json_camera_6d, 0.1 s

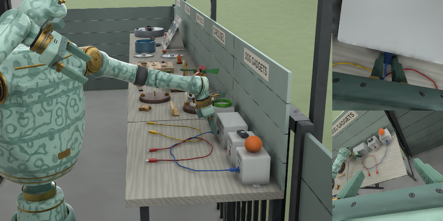R -230 -119 1269, 77 49 41, 6 58 -81, 110. L 202 82 1906, 34 88 32, 8 32 -95, 17. Camera 712, -2 -95 -31
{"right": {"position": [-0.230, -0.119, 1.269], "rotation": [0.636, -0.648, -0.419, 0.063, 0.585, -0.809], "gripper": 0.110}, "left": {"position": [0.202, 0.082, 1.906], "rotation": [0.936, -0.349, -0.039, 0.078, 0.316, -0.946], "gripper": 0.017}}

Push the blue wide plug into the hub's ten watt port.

{"right": {"position": [-0.227, -0.118, 1.269], "rotation": [0.638, -0.646, -0.419, 0.061, 0.585, -0.809], "gripper": 0.110}, "left": {"position": [0.208, 0.082, 1.906], "rotation": [0.930, -0.365, -0.046, 0.077, 0.317, -0.945], "gripper": 0.000}}
